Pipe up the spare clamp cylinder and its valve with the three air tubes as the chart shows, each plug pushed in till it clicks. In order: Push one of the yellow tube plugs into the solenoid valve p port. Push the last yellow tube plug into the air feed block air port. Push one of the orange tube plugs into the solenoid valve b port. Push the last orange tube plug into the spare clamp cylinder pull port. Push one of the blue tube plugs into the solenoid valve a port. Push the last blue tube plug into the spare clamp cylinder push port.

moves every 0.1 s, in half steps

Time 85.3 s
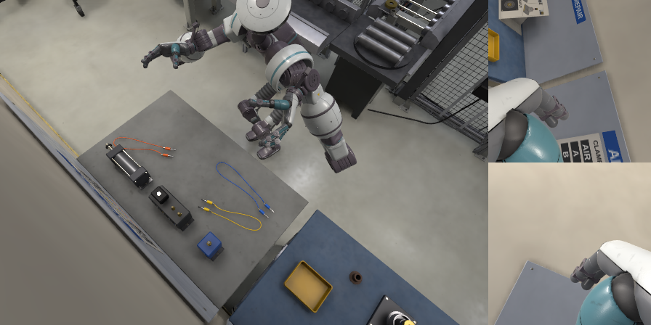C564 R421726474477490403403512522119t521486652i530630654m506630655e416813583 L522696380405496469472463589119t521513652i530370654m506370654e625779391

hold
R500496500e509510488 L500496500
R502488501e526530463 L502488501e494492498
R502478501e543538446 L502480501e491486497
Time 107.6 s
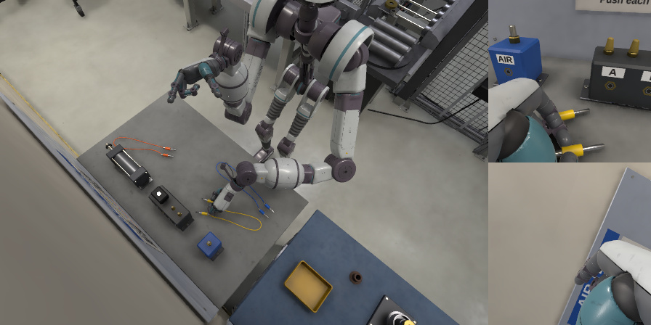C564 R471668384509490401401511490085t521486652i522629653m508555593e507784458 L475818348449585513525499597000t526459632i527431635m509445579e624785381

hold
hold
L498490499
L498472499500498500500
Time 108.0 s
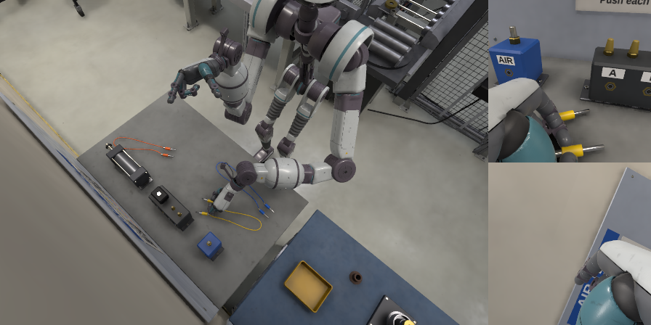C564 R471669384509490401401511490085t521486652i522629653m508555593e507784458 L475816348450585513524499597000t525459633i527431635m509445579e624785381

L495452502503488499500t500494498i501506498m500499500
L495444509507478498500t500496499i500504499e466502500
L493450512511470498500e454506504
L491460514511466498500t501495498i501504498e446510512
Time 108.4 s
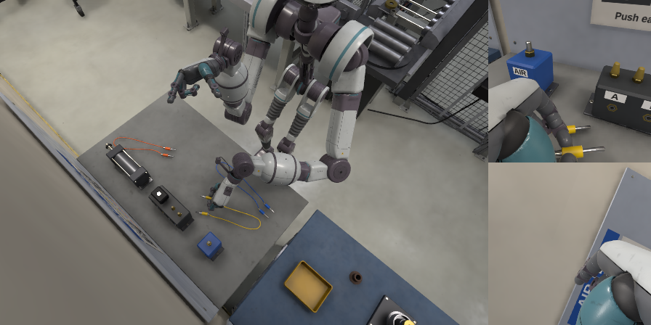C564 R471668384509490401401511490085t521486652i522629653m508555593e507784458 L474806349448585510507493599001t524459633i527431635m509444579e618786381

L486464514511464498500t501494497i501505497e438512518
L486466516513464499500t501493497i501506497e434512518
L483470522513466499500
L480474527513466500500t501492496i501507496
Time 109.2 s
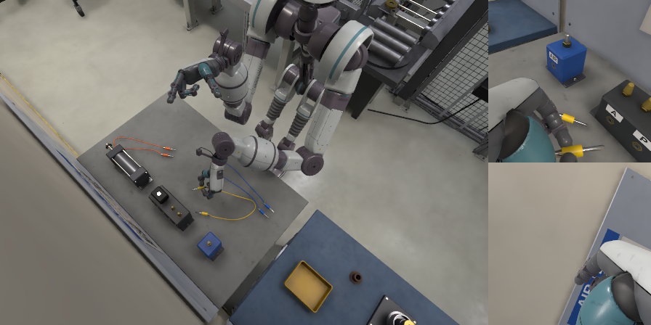C564 R470668384509490401401511490085t521486652i522629653m508555593e507784458 L466795359444583498459474587001t525459633i527431635m509444579e590792393

L471500532511464504500e434506540
L470504529511464504500
L468512524511466506500
L465518519511466506500
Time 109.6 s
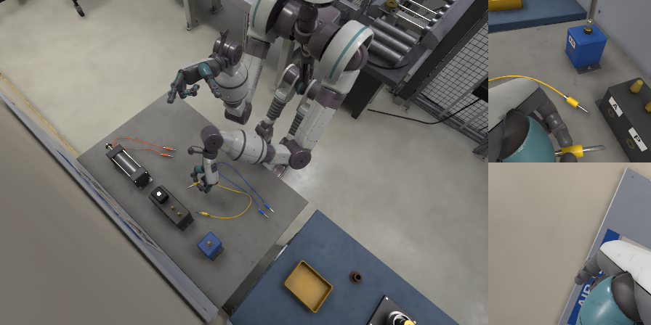C564 R470668384509490401401511490085t521486652i522629653m508555593e507784458 L459797364442581490440465572001t525459633i527431635m509444579e577793402

L469526510510466508500
L470530502508466507500
L472540494505476504500
L474540488503486503500e481496512
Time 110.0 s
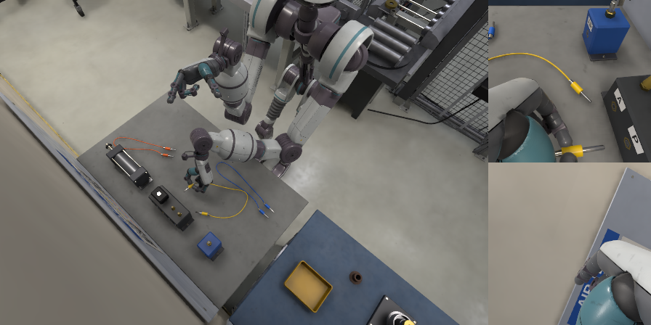C564 R470668384509490401401511490085t521486652i522629653m508555593e507784458 L452804364441579483428459556001t525459633i527431635m509444579e567794411

L484528490
hold
Lt501492497i501506498
L502500501t501494498i501504499
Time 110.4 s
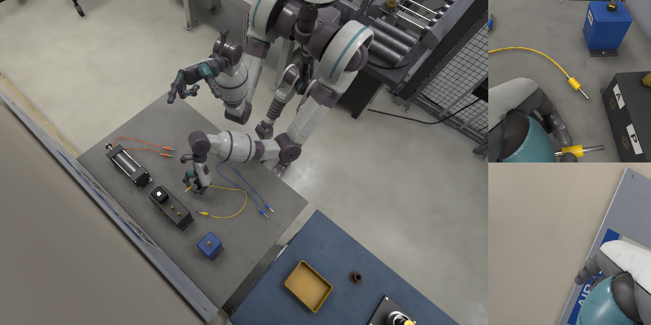C564 R471668384509490401401511490085t521486652i522629653m508555593e507784458 L451806363441579482427458554001t525459633i527431635m509444579e566793411

Lt501495498
hold
Lm500500501
Li500504498
hold
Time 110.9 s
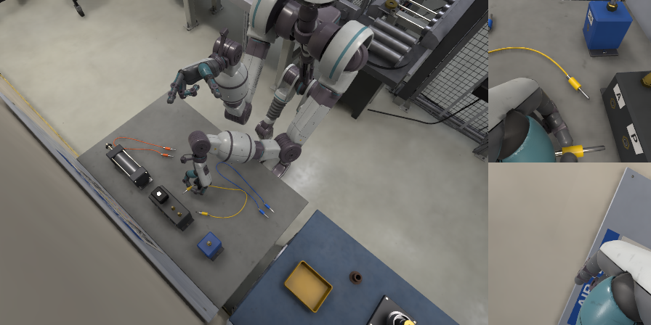C564 R470668384509490401401511490085t521486652i522629653m508555593e507784458 L451806363441579482427458554001t525459633i527431636m509444579e566793411

hold
hold
hold
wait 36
L495504492503498499500
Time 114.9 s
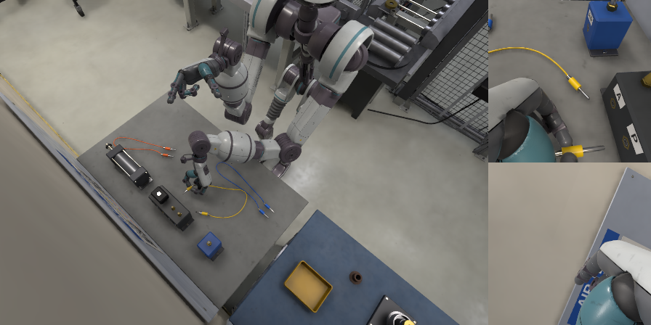C564 R471668384509490401401511490085t521486652i522629653m508555593e507784458 L451806363441579482427458554001t525459633i527431636m509444580e566793411

L489506483504496495500
L484504479504498495500
L482502479503498497500
L484502481
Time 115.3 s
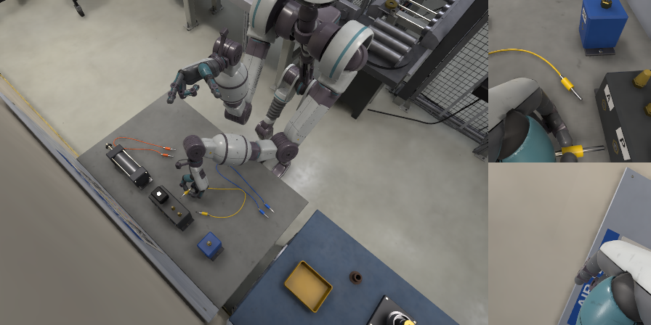C564 R470669384509490401401511490085t521486652i522629653m508555593e507784458 L448808358444581483425458552001t525459633i527431636m509444580e562790410

L483498483t501495498i501505498
L483500483i501504498
L485500484t501496498
L492500488
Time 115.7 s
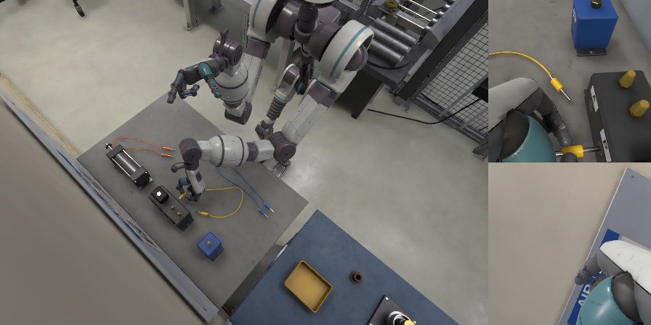C564 R471668384509490401401511490085t521486652i522629653m508555593e507784458 L445808355444581483425458552001t525459633i527431636m509444580e558787409

hold
hold
hold
hold
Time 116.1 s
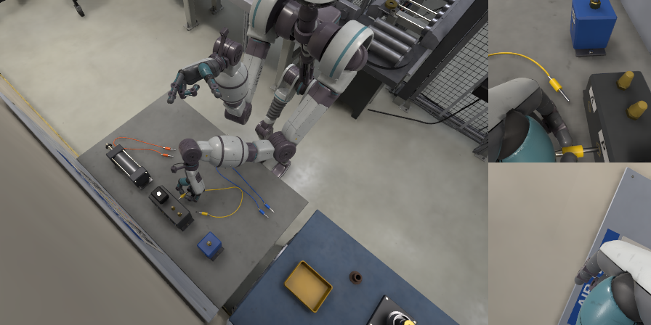C564 R471668384509490401401511490085t521486652i522629653m508555593e507784458 L444808354444581483425458552001t525459633i527431636m509444580e558787409

hold
hold
hold
hold
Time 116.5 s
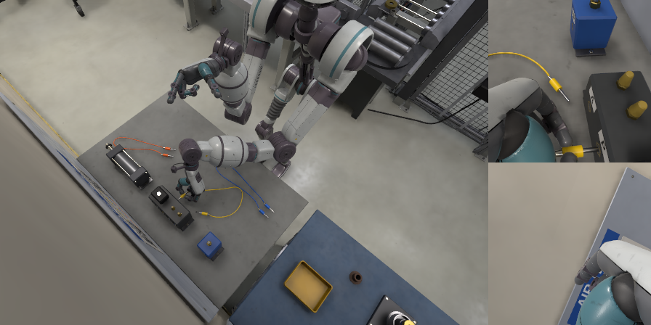C564 R470668384509490401401511490085t521486652i522629653m508555593e507784458 L444808354444581483425458552001t525459633i527431636m509444580e558787409

hold
hold
hold
L498500499503500499500t501493498i501507497m500500501
L495498496503500497500t502490496i502510495
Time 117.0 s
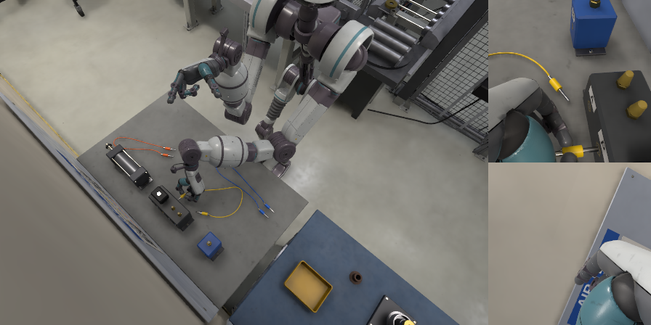C564 R471668384509490401401511490085t521486652i522629653m508555593e507784458 L444808354444581484425458551001t525459633i527431636m509444580e558787409

L494498493503500497500t502489496m500500499
L496500494503500497500t502488495i502511494
L494500493503500497500t502486494i502513493
L493500491504500495500t503484492i502515491e487484489
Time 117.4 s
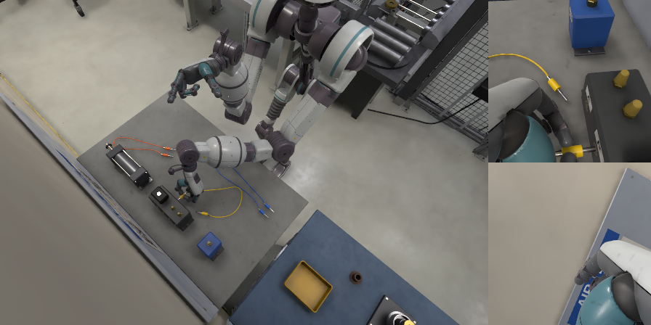C564 R471668384509490401401511490085t521486652i522629653m508555593e507784458 L443807354446583486424459550000t525458634i529431635m509444579e556785408

L493500491506500496500t503482491i502516490e490482481
L493500491t503480489i502518488e492482480
L492500493503500499500t503478488i501520487e497484480
L493500491t504478488e497484480
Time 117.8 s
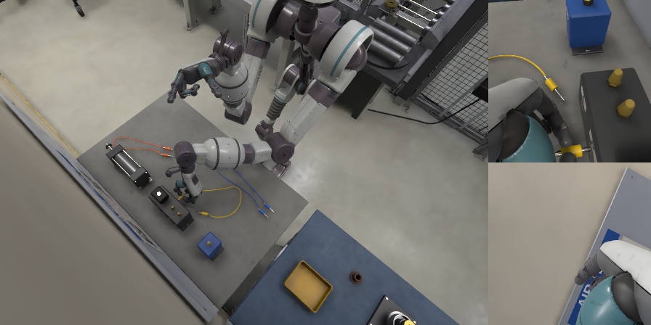C564 R471668384509490401401511490085t521486652i522629653m508555593e507784458 L442807353447584488423459549000t524458633i528431636m509444579e554782404

L493502489e497488486
L492500488
L492502488
L490502488
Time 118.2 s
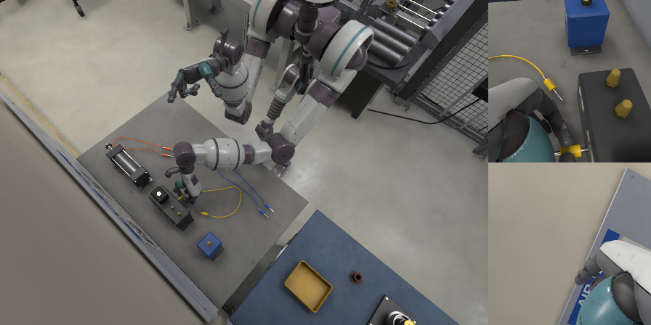C564 R471668384509490401401511490085t521486652i522629653m508555593e507784458 L442807352447584488423459549000t523457633i528431636m509444579e554781403

L488502485
L490502486
L492502488
L492502488
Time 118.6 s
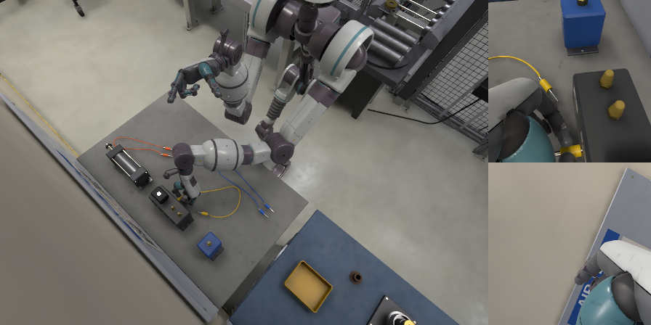C564 R471668384509490401401511490085t521486652i522629653m508555593e507784458 L441807351447584488423459549000t523457633i528431636m509444579e553779402

L492502488
L492502488
L490502486t507479489
L488502485
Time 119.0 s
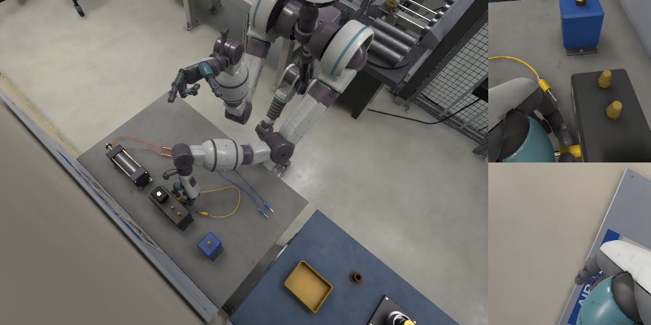C564 R471668384509490401401511490085t521486652i522629653m508555593e507784458 L440807350447584488423459549000t523457633i528431636m509444579e552779402

Lt504479489
hold
hold
hold
hold
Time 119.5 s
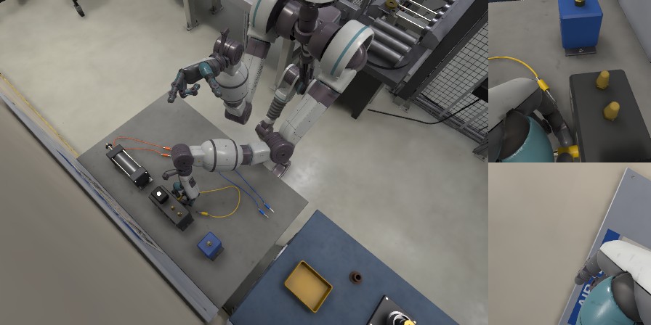C564 R471668384509490401401511490085t521486652i522629653m508555593e507784458 L440807350447584488423459549000t521457632i528431636m509444579e552778402

hold
hold
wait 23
L496502494
L499500497t504486493i502515491
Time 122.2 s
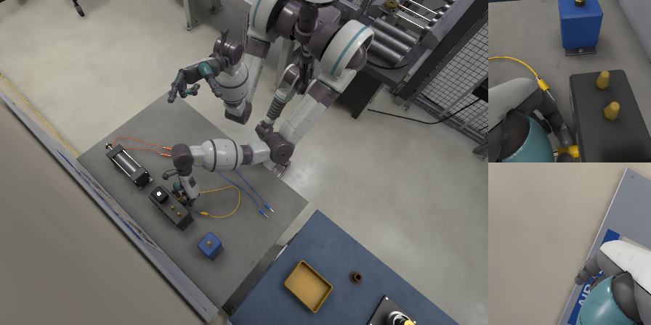C564 R471668384509490401401511490085t521486652i522629653m508555593e507784458 L440807350447584488423459549000t521457632i528431636m509444579e552779402

L500500500500500500500t501495498i500505497
Lt499500500i499500500
Lt499501500i499499500
Lt500501500i500499500
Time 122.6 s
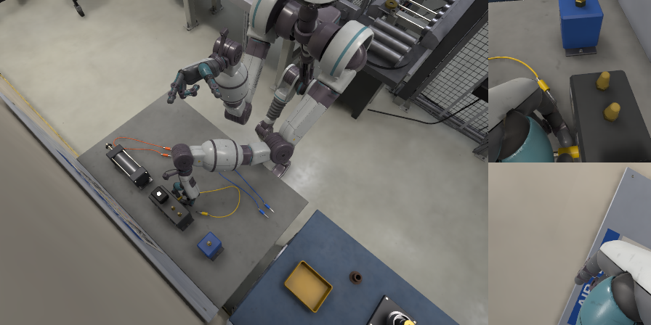C564 R471668383509490401401511490085t521486652i522629653m508555593e507784458 L440807350447584488423459549000t520457633i528430636m509444579e552779402

Lt500501500i500499500
Lt500503500i500497500
Lt501508500i499491499m500501504
Lt503510501i498488498m500501508
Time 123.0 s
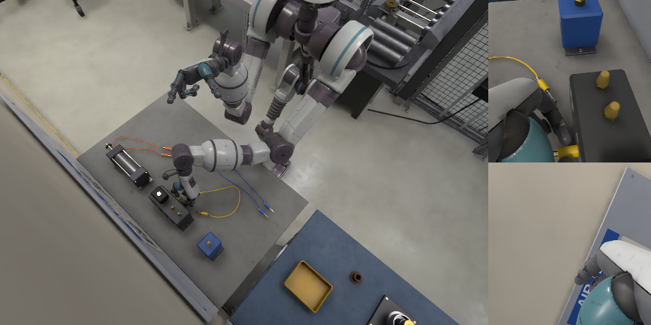C564 R470669384509490401401511490085t521486652i522629653m508555593e507784458 L440807350447584488423459549009t521463633i527423636m509445581e552779402

Lt503505500i498493499m500502509
L503496499t502500500i499498500m500500508
L519474501t501497500m500500506
L539452499498504499500i500501500
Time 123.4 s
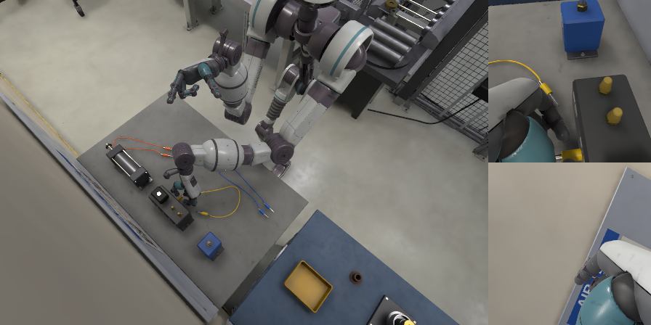C564 R470669384509490401401512490085t521486652i522629653m508555593e507784458 L441805350447584488423459549013t523465633i526418635m509446591e553779402

L546448496493516495500
L547456489490528492500e555504456
L544462484490534492500
L543466482489536494500e570492438
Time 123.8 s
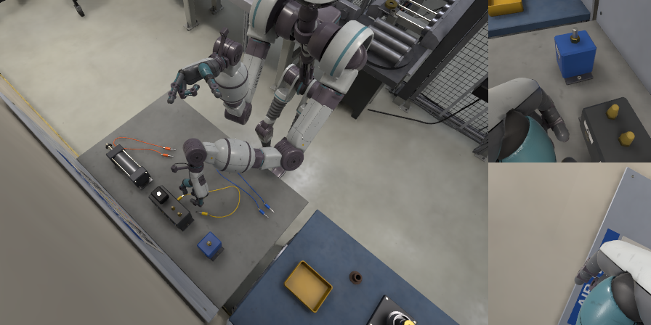C564 R471668384509490401401511490085t521486652i522629653m508555593e507784458 L452794348449586492434467567011t524464633i526419635m509446592e564781394

L543472482487536495500e579484431
L546476479487536495500e580484438
L546482479489536496500e579492453
L547486477488536498500e581496460
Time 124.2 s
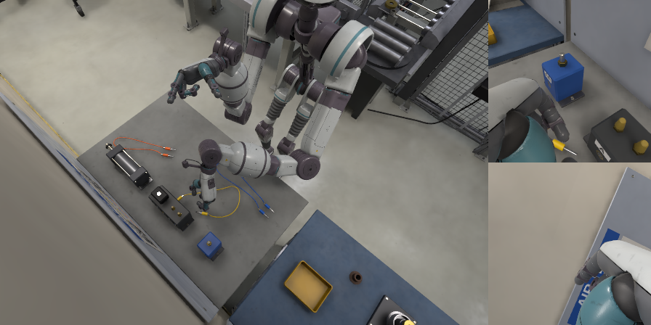C564 R471669384509490401401511490085t521486652i522629653m508555593e507784458 L462790343451587497453477585011t524464633i526419635m509446592e580778381

L549492477487536500500e588498464
L549496476487536500500e591496467
L549504476487534501500e590504480
L549510477489534502500e591508491
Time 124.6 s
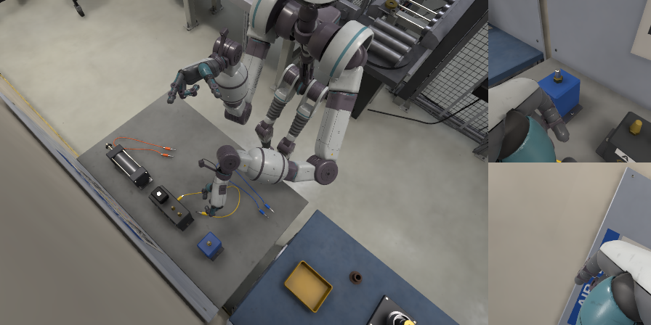C564 R471669384509490401401511490085t521486652i522629653m508555593e507784458 L472790339451587501477486596011t524464633i526419635m509446592e599778375

L547516477488536504500
L545520476488536504500
L544530478488534504500
L537534480487534506500
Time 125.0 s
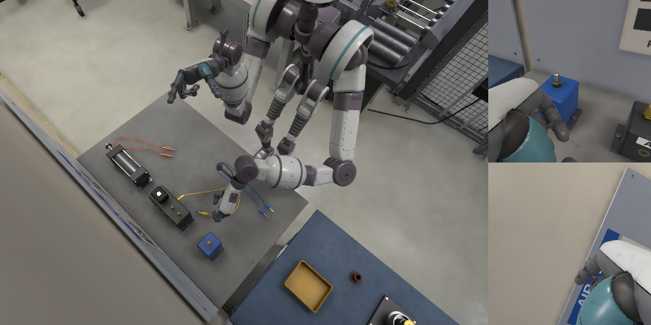C564 R471669384509490401401511490085t521486652i522629653m508555593e507784458 L481794335450586505500494600011t524464633i526419635m509446592e619777373

L523546485489530507500
L508550490493522506500e546498502
L500534496496512505500
L497512497
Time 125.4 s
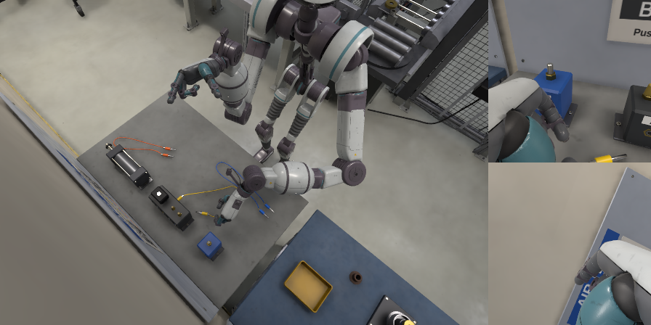C564 R471668383509490401401511490085t521486652i522629653m508555593e507784458 L483803333448585508517501599011t524464633i526419635m509446592e630776373

hold
hold
hold
hold
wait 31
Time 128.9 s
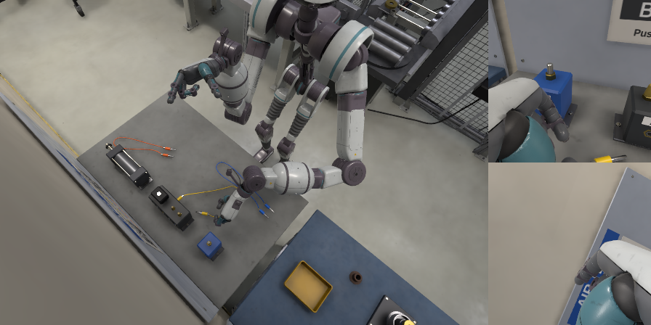C564 R471668384509490401401511490085t521486652i522629653m508555593e507784458 L483803332448585508517501599011t524464633i526419635m509446592e630776373

L477520504501498498500
L453542506503496499500
L443556509502494501500
L448556508500494500500
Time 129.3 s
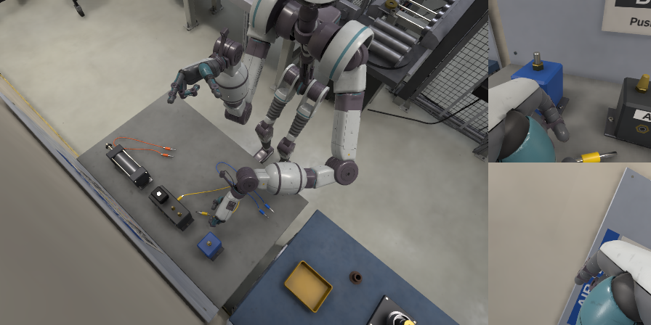C564 R470669384509490401401511490085t521486652i522629653m508555593e507784458 L476810333448585508514499599011t524464633i526419635m509446592e621781376

L463548508e461518518
L477536504e479510511
L491520501e492506505
hold
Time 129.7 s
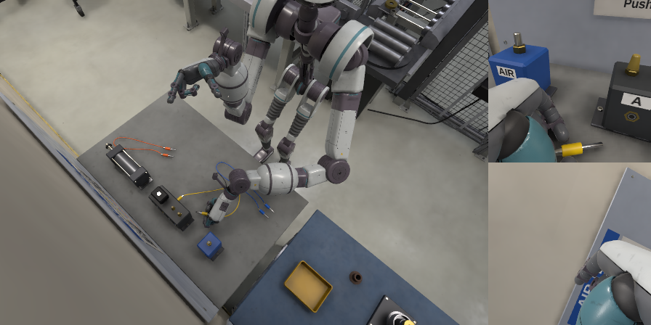C564 R471668384509490401401511490085t521486652i522629653m508555593e507784458 L470817334448585507513499599010t524464633i526419635m509446592e616783379

L500508500t500499501i501503500
Lt499498501i500505500
Li500505500
Lt499498500i500505500
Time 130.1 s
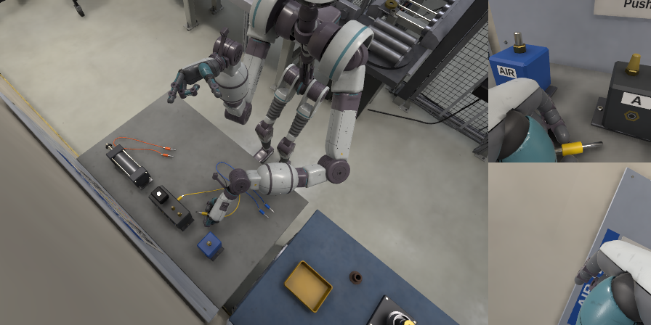C564 R471668384509490401401511490085t521486652i522629653m508555593e507784458 L470817334448585508513499599007t525462633i526423635m509446592e616783379

Lt499498500i500505500
Lt499497500i501505500
Lt499497501i501505500
Lt499497501i501505500
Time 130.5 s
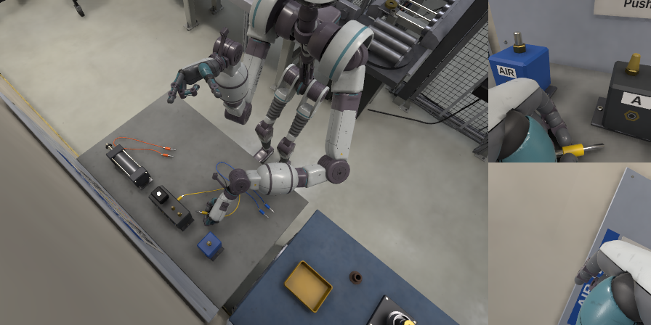C564 R471668384509490401401511490085t521486652i522629653m508555593e507784458 L470817334448585507513499599002t525460633i527429635m509446592e616783379

Lt499500500i500501499
Lt499497499i500503498m500500498
Lt500494497i501506496m500501496
Lt500493497
Lt500492498i502507497m500500496
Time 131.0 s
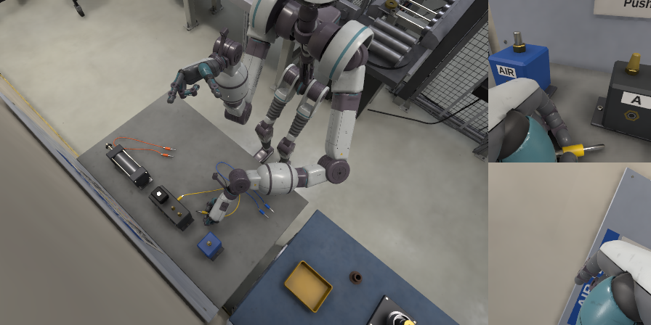C564 R471668384509490401401511490085t521486652i522629653m508555593e507784458 L470818334448585507513499599000t526459632i527431634m509447589e616783379

Li501507497m500500496
Lm500500496
Lm500500496
Lm500500496
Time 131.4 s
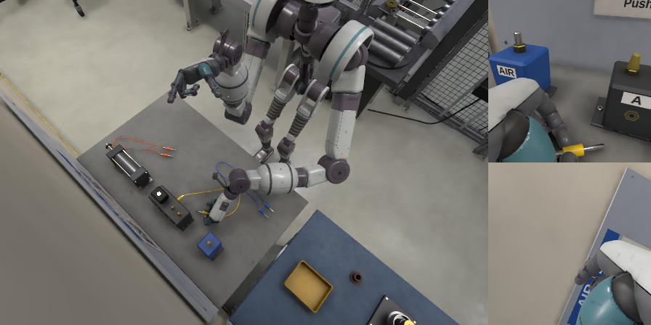C564 R471668384509490401401511490085t521486652i522629653m508555593e507784458 L470817334448585507513499599000t526458632i527431635m509447584e616783379

hold
Lm500499497
hold
hold
Lm500499498
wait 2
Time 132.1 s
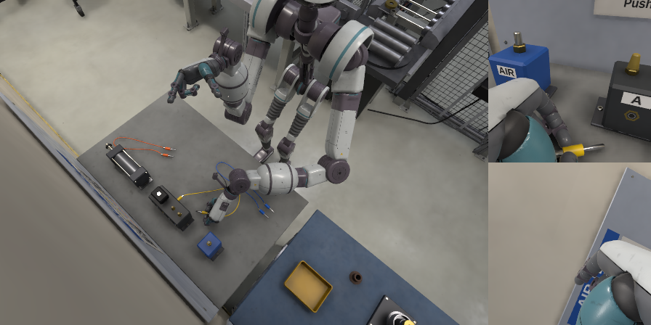C564 R471668384509490401401511490085t521486652i522629653m508555593e507784458 L470817334448585507513499599000t526458632i527431635m509445578e616783379

hold
L501488498
L503468499500496500500
L507448498504486500500i501506497
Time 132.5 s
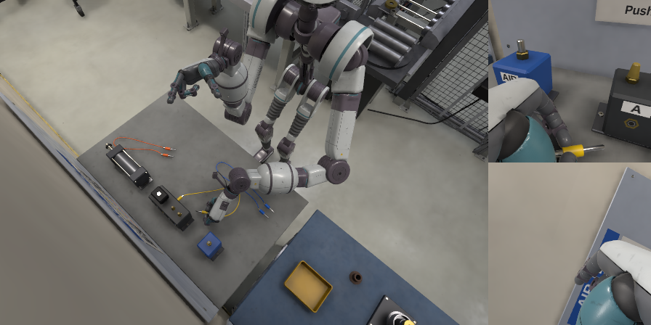C564 R470668383509490401401511490085t521486652i522629653m508555593e507784458 L470813334448585506511499599000t525458633i527431635m509445578e615783378

L513442500509476499500t500496498i501504498e481492495
L516444497513470499500i501504499
L520452497513468499500i501504498
L527462495515466499500t501495498i501505498
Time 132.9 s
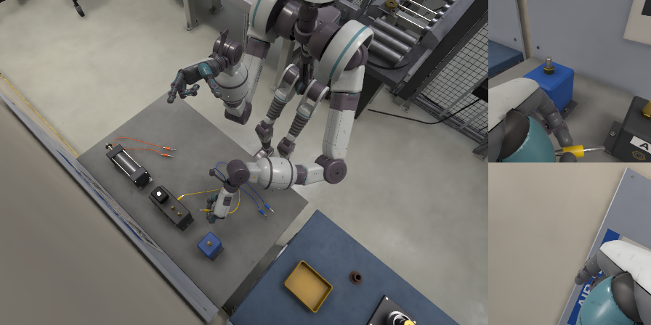C564 R471668384509490401401511490085t521486652i522629653m508555593e507784458 L474803333447585503492491599001t525458633i528430636m509445578e612782378

L532466495515464499500t501494498i501506497
L537472492515464501500t501493497i501507496
L541478492515466501500t501492497i501508496e492504504
L544486491515466501500e499504504
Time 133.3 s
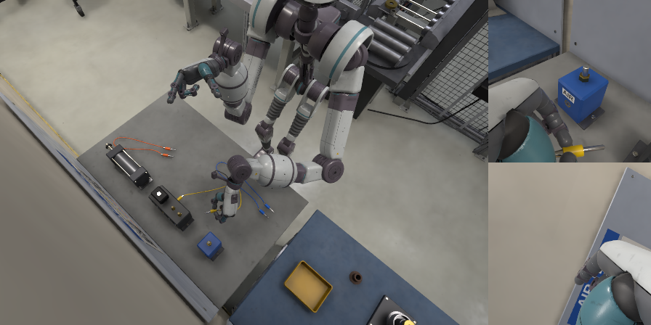C564 R470668384509490401401511490085t521486652i522629653m508555593e507784458 L483796332445584498464479591000t525458633i527431635m509445578e609784380

L547490489514466503500t501491496e499508508
L546496491513466505500e501512513
L547502489513464505500
L546508485513464505500
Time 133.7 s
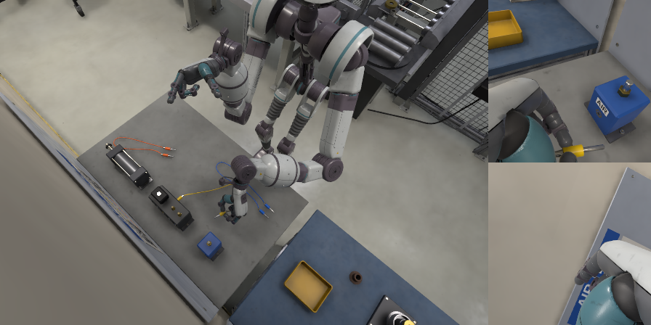C564 R471668384509490401401511490085t521486652i522629653m508555593e507784458 L492795329443582492444468576000t525458633i527431635m509445578e610787383

L543516482512466507500
L532528478510466508500
L520536473510466508500t501492497i501507497
L504544472507476505500i501508497e486510514
